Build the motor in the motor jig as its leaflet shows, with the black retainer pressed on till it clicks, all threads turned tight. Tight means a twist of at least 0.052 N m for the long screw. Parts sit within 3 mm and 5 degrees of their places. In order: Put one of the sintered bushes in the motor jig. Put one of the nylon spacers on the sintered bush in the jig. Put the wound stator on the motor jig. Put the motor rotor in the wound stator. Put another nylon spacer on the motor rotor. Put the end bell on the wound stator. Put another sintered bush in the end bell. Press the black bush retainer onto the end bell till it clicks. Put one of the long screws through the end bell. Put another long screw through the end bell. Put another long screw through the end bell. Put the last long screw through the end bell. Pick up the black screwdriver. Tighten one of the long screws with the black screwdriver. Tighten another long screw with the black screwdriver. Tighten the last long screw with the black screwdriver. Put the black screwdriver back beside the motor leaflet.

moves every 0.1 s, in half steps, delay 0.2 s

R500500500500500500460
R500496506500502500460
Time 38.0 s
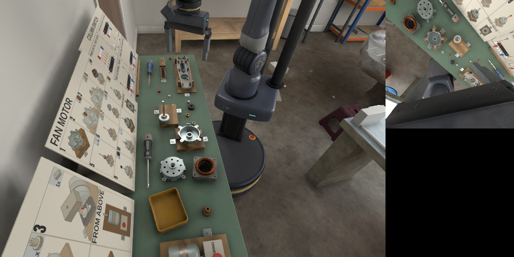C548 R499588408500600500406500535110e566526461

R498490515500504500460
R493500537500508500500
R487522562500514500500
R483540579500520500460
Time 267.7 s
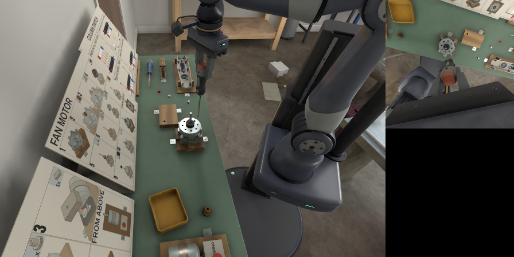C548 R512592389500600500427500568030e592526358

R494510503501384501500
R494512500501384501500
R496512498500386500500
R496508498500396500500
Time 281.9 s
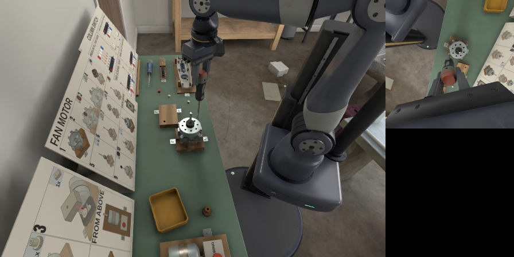C548 R510600391500600500429500429030e588527360

R506506500500614500500
R507506499500618500500
R507506499500622500500
R507506496500620500500
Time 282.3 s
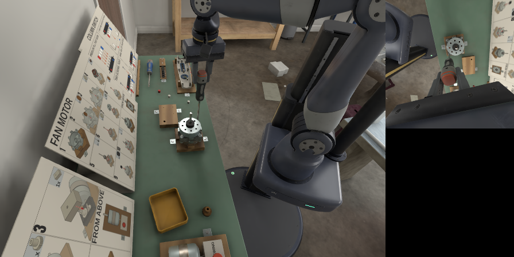C548 R511600391500600500402500483030e589527359

R506506495500618500500
R504506493500618500500
R502506493500620500500
R502506493500620500500
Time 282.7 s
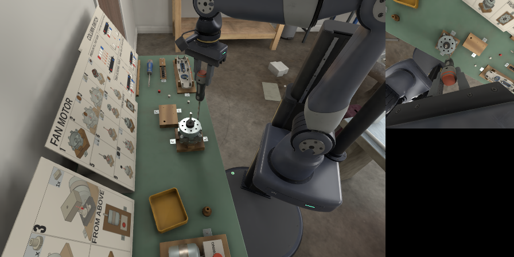C548 R513600390500600500433500574030e591526359

R499506493499620501500
R499506493500620500500
R496506493500620500500
R496506493500620500500
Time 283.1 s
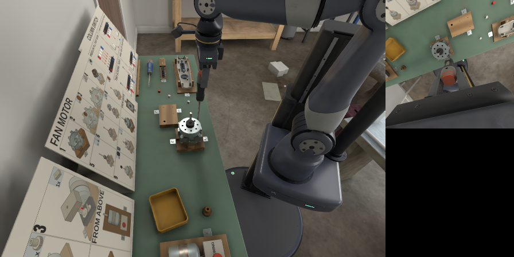C548 R513600389500600500505500600030e591526358

R495506494500618500500
R494506497500618500500
R493506498500618500500
R493506498500622500500
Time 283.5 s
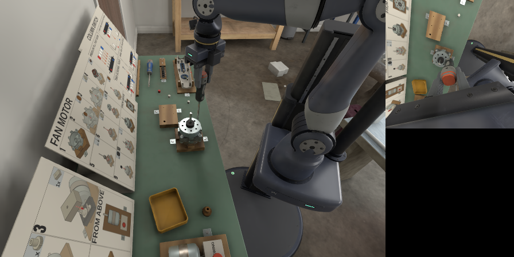C548 R512600388500600500587500549030e590526359

R494506500500622500500
R494506503500618500500
R496506504500620500500
R496506504500620500500
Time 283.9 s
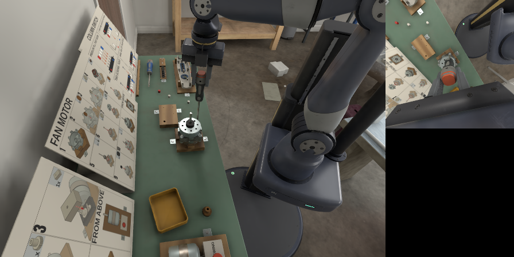C548 R511600388500600500593500462030e589527359

R497506506501618501500
R498504504500608500500
R498504504500594500500
R500504503500558500500
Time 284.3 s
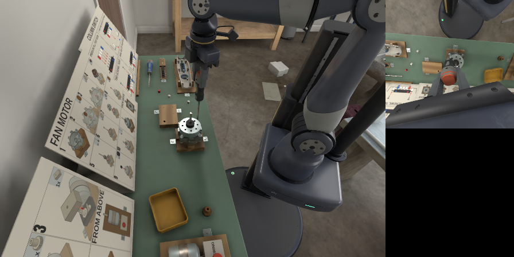C548 R510600389500600500539500408030e588527359

R500502500500522500500
hold
hold
R500500497500460500500
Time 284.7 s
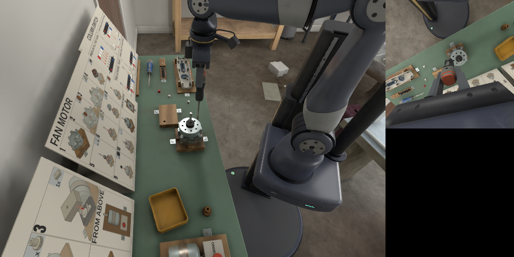C548 R510600390500600500496500400030e588527360

R500498494500418500500
R502498493500398500500
R504498493499388501500
R506498495499384501500
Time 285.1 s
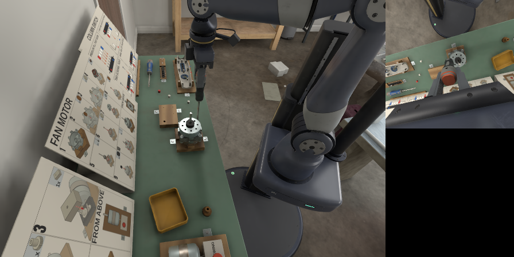C548 R510600389500600500535500406030e588527359

R506498495500384500500
R506500495500382500500
R506500497500382500500
R507500499500382500500
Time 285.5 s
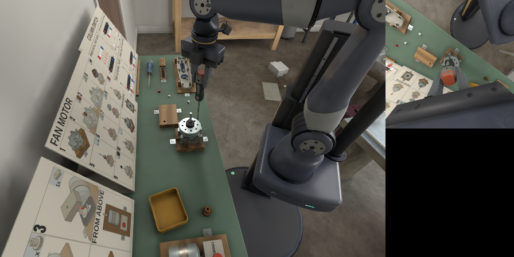C548 R511600388500600500590500457030e589527359

R507500502500384500500
R506498503500384500500
R506498503500384500500
R504498504500382500500
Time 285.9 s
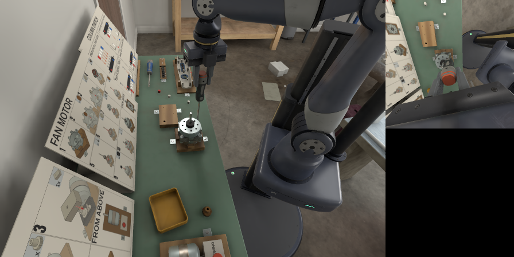C548 R512600388500600500585500553030e591526358

R504500504500382500500
R501500504501384499500
R500500506501384499500
R498498507500384500500
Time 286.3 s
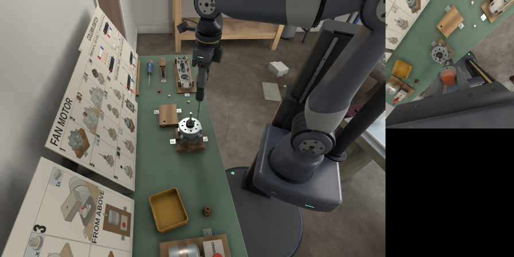C548 R513600389500600500510500599030e591526358

R498498507500382500500
R497500506500382500500
R494500503500382500500
R494498503500382500500
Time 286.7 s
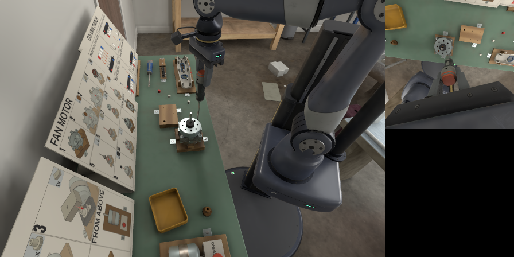C548 R513600390500600500429500571030e590526359

R493500501500384500500
R494500500500384500500
R493498498500384500500
R494500497500390500500
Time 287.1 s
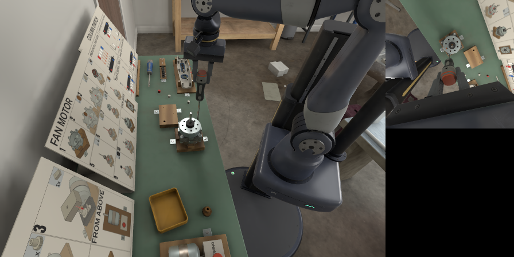C548 R511600391500600500400500500030e589527359

R496502496499412501500
R500504497499484501500
R504504502500558500500
R504504502500600500500
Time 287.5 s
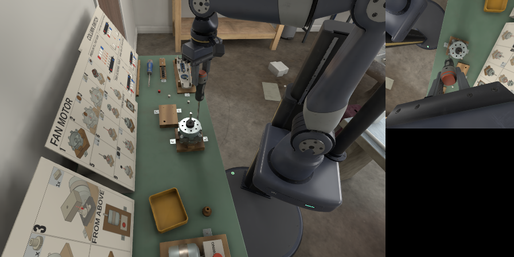C548 R510600391500600500430500429030e588527360

R506506500500614500500
R507506499500620500500
R507506499500620500500
R506506497500620500500
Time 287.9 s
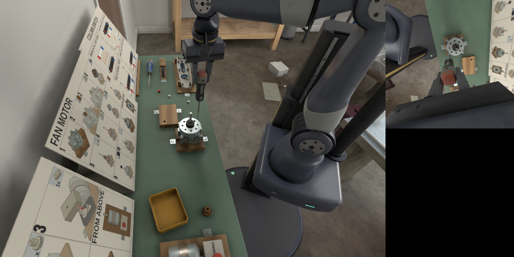C548 R511600391500600500401500483030e589527359

R506506495500620500500
R504506493500620500500
R504506493500620500500
R502506493500618500500
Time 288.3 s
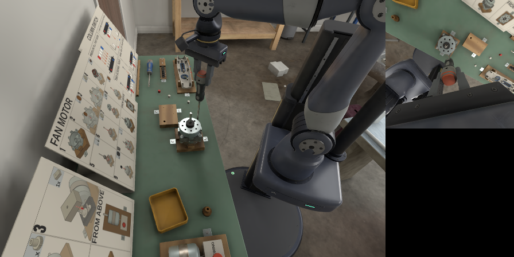C548 R513600390500600500425499567030e590526359

R500506492500620500500
R499506493500620500500
R497506494499622501500
R495506494499620501500
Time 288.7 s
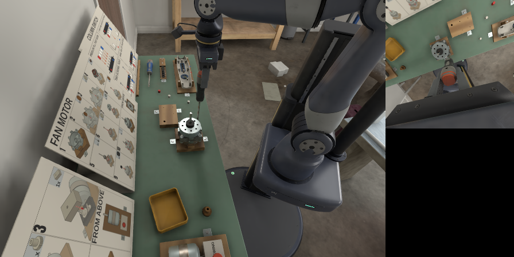C548 R513600389500600501516499599030e591526358

R495506494500618500500
R493506496500620500500
R493506498499620501500
R493506498499620501500
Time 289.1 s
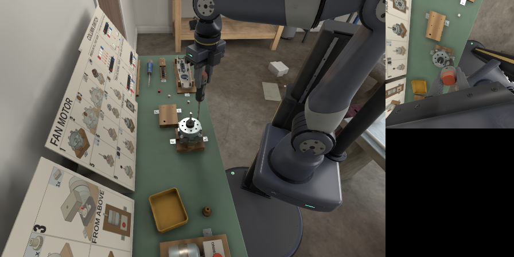C548 R512600388500600501587500549030e590526358

R492506500500618500500
R493506501500620500500
R494506503500620503500
R496506504500620503500
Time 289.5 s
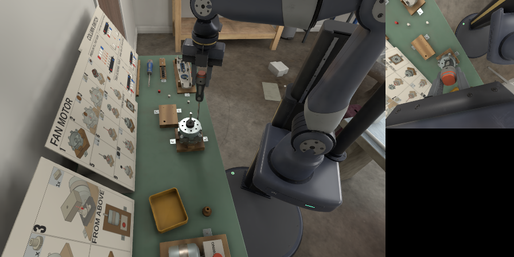C548 R511600388501600500593500463030e589527359

R496506507500618500500
R497504506500610500500
R498502504501588501500
R500500500501520501500
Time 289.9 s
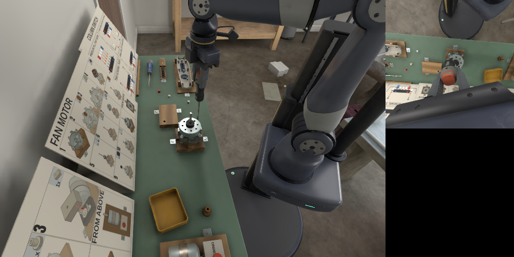C548 R510600389500600500539500408030e588527359

R500498497501448501500
R502498493500410500500
R502498493500396500500
R503498494500390500500
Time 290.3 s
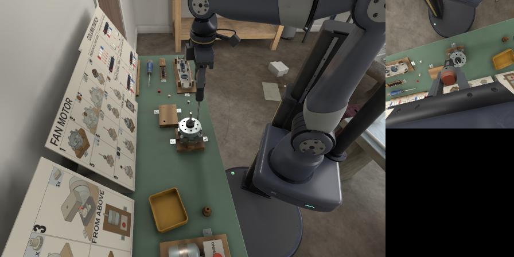C548 R510600389500600500524500403030e588527359

R504498496500388500500
R507500496500388500500
R507500496500390500500
R506500497500390500500
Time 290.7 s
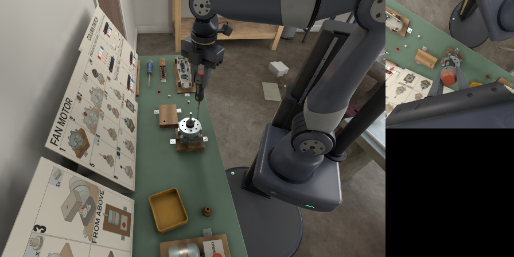C548 R510600388500600501587500451030e589527359

R506500500499390499500
R507498502499390499500
R506498503500388500500
R506500503500388500500
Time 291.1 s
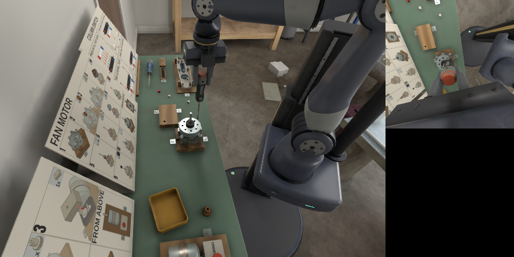C548 R512600388500600500595500532030e590526358

R504500504500388500500
R503498506500388500500
R501498504500390500500
R500500506500390500500
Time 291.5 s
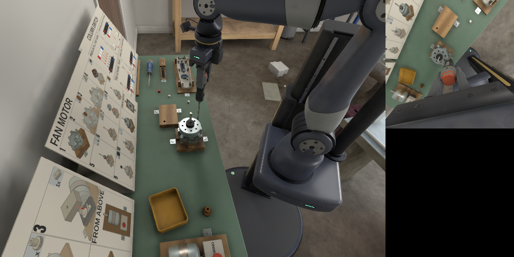C548 R513600388500600500538500592030e591526358

R500500506500390500500
R497500506500390500500
R496498504500390500500
R496498504500390500500
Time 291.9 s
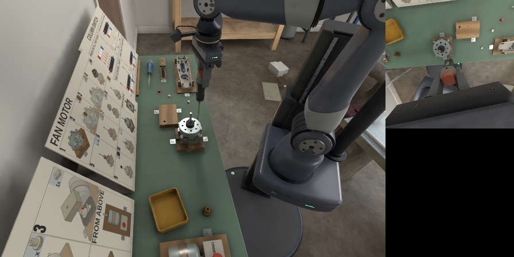C548 R513600390500600500447500585030e590526359

R496500504501390501500
R496502501501398501500
R496502498500414500500
R497500500500448500500
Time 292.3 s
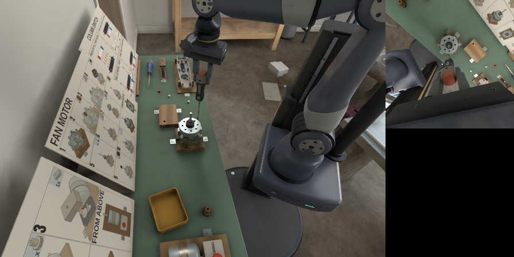C548 R512600391500600500404500527030e590527359

hold
hold
hold
R501504499500516500500
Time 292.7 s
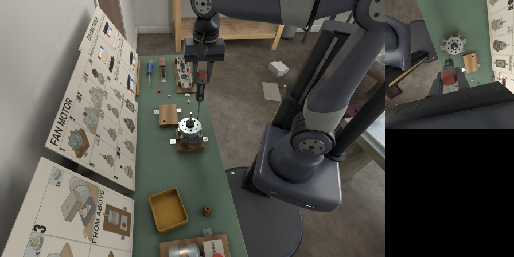C548 R511600391500600500401500486030e589527359

R501508499500542500500
R503514497500562500500
R503520497500568500500
R503522497500568500500
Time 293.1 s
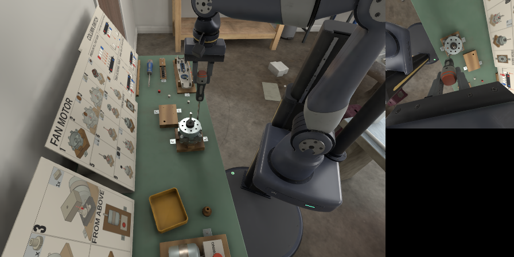C548 R512601391500600500400500507030e589526359

R503524497500568500500
R503524497500570500500
R502524496499568499500
R502524496499568499500
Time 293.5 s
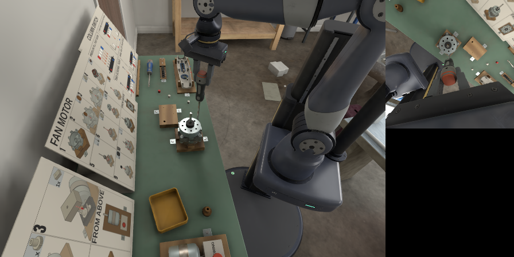C548 R512601391499600500413499550030e590526359

R502524496500570497500
R503524494500570497500
R503524494500568497500
R500524494499568499500
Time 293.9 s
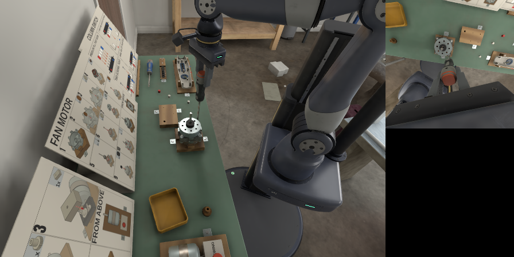C548 R513601390499600500455499589030e591526358

R500524494499568499500
R500524494497568497500
R500524494497568497500
R500524494497568497500
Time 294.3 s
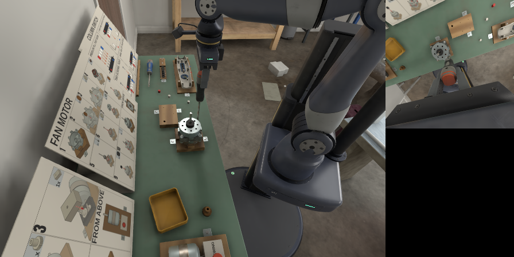C548 R513601389498600501505499600030e591526358

R499524493497570497500
R497526494497570497500
R497526494497568497500
R497524494499568499500
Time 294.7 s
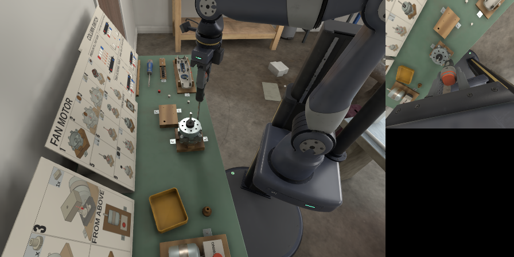C548 R513601388499600501554500584030e591526358

R497524494499568499500
R496524496496570498500
R497526497496568498500
R497526497497570500500
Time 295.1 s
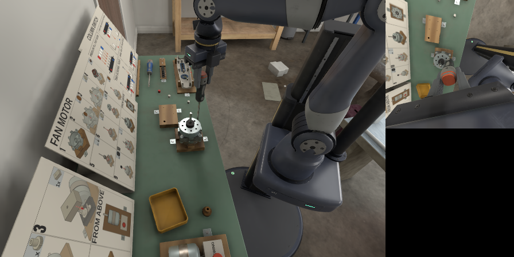C548 R512601388499600502585500552030e591526358

R496524496497568500500
R494524497496568498500
R494526500496570498500
R496526501497570500500
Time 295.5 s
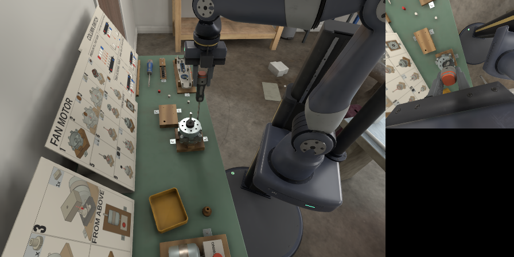C548 R511601388499600502600501497030e590526359

R497524500497568500500
R497524500497568500500
R496526501500570500500
R496526501500570500500
